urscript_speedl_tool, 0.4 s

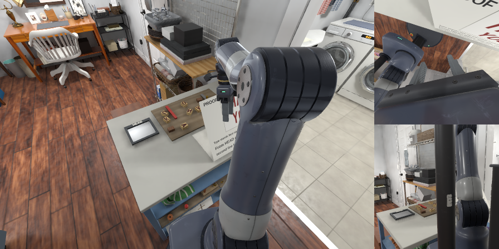R 156 418 440, 13 93 -34, 46 25 85, 55. Base. Head -12 47. Camera 688, 0 73 68, 100 0 0

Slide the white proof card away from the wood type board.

speedl(in_tool([0.130, -0.056, -0.056, -0.19, -1.06, -1.39]), a=5)
rq_move(153)
set_base([0.000, 0.000, 0.000])
set_head([0.00, 0.00])
